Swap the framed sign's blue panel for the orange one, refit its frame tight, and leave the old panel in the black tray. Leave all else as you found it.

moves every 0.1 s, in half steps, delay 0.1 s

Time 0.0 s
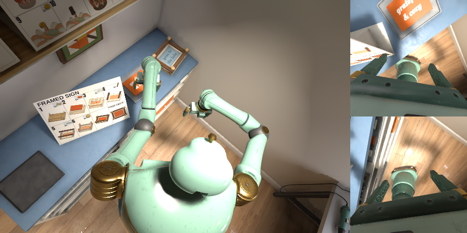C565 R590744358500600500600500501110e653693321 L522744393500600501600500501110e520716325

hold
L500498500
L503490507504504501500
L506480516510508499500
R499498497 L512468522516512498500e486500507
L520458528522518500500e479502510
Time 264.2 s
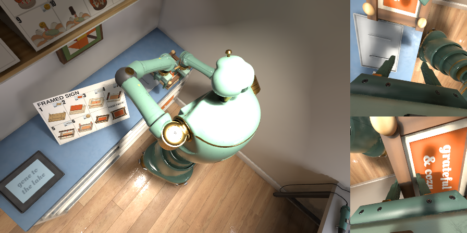C565 R580795453499600500426499567039e648749427 L543765417499600500573501432069e495685370

hold
hold
hold
hold
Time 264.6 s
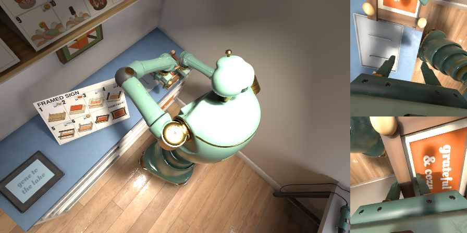C565 R580795453499600500426499567039e648749427 L543765417499600500573501432069e495685370

hold
hold
hold
hold
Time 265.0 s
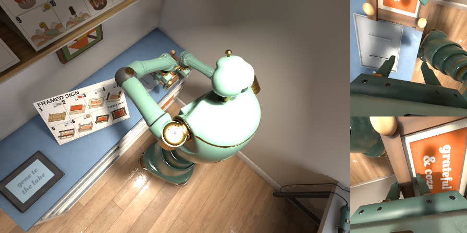C565 R580795453499600500426499567039e648749427 L543765417499600500573501432069e495685370

hold
hold
hold
hold
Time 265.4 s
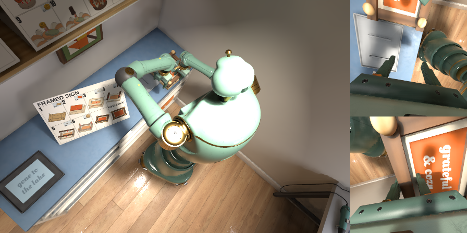C565 R580795453499600501426499567039e648749427 L543765417499600500573501432069e495685370

hold
hold
hold
hold
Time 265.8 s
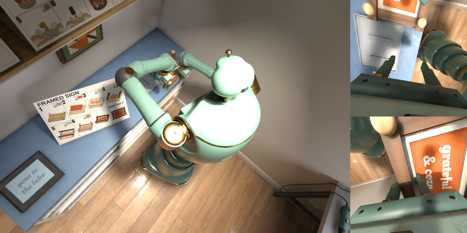C565 R580795453499600501426499567039e649749427 L543765417499600500573501432069e495685370

hold
hold
hold
hold
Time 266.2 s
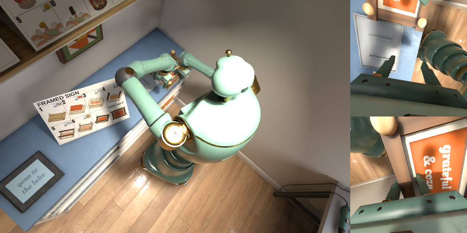C565 R580795453499600501426499567039e649749427 L543765417499600500573501432069e495685370

hold
hold
hold
R501498498
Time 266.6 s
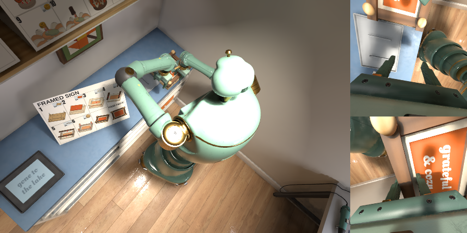C565 R580795453499600501426499567039e649749427 L543765417499600500573501432069e495685370

hold
R501498503499498497500
R501498520498496499500
R500498536498494499500
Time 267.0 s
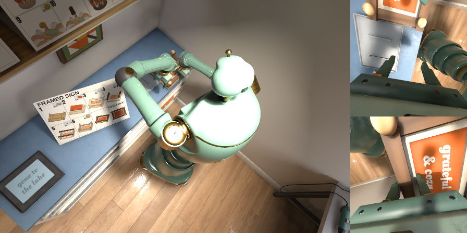C565 R580795454499600501425499566039e648748428 L543765417499600500573501432069e495685370

R500498546499494497500
R500498550499494497500
R501500552499494497500
R501498552499494497500
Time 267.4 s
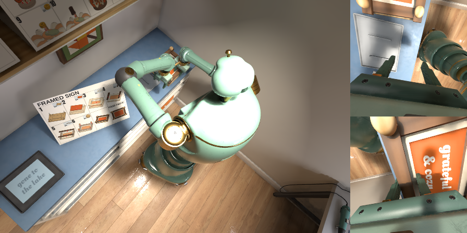C565 R580795465499600500421499561039e645745432 L543765417499600500573501432069e495685370

R501498552499494497500
R500498553499494497500
R501498552499494497500
R503498550499494497500
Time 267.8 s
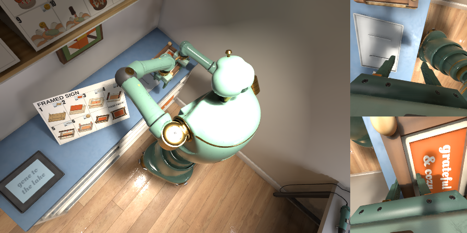C565 R580795475499600500417499556039e642742435 L543765417499600500573501432069e495685370

R502498547499494497500
R502498540499496497500
R502498523
hold
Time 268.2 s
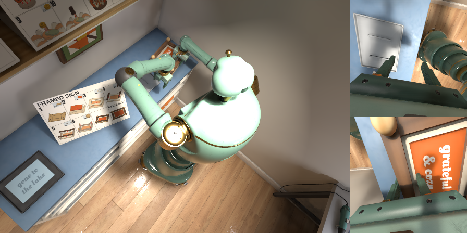C565 R580795485499600500414499551039e637738439 L543765417499600500573501432069e495685370

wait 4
R500498500499502497517
R500496500
R500480500
R500460500
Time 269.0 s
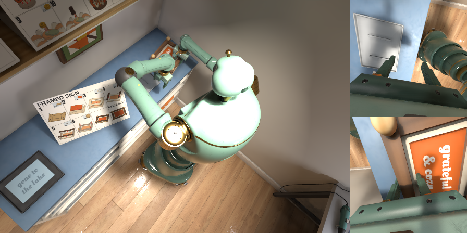C565 R580795486499600500414499551039e636738439 L543765417499600500573501432069e495685370

R500450500
R500446500502500501500
R502458497
R503462495500500500509 L500500500499500497507
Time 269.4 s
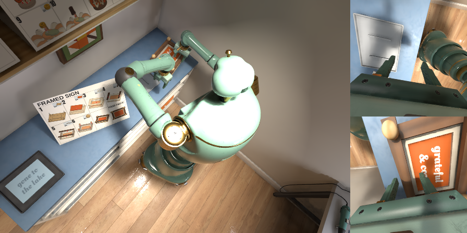C565 R580783486499600500414499551056e638735441 L543765417499600500573501432069e495685370

R511454483
R520446467500500500516e531498504 L501498498500500500513
R530446452 L501498498
R536450442498500499513 L501500498500500500509
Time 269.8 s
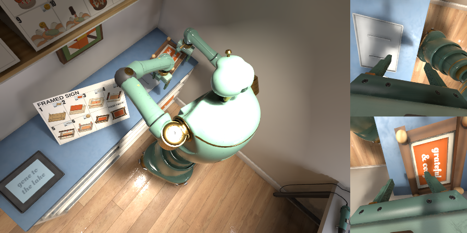C565 R584773479499600501414499551081e645734442 L543765417500600500573500432087e494685370

R537456441
R532462445498500499506 L500498500500500500504
R527470453 L500498500
R520478467
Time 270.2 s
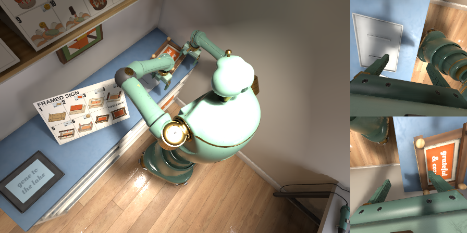C565 R591764468499600502414499551100e657729444 L543765417500600500573499432100e494685370

R511488483
hold
R501500498
hold
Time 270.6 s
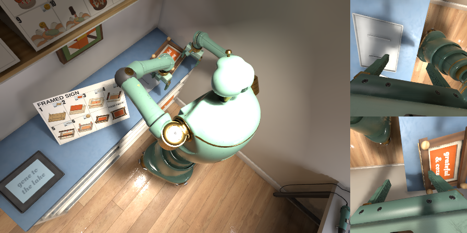C565 R593763466500600501414499551100e659728445 L543766417500600500573499432100e494685370

hold
hold
hold
hold
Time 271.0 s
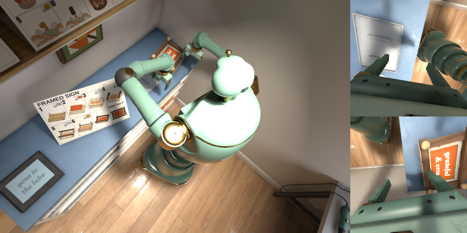C565 R593763466500600500414500551100e659728445 L543766417500600500573499432100e494685370

hold
hold
hold
hold
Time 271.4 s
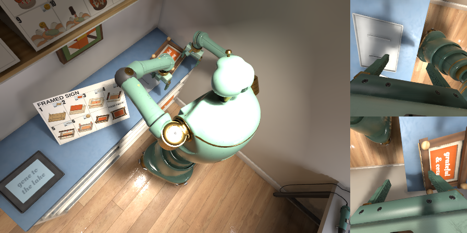C565 R593763466500600500414500551100e659728445 L543766417500600500573499432100e494685370

done
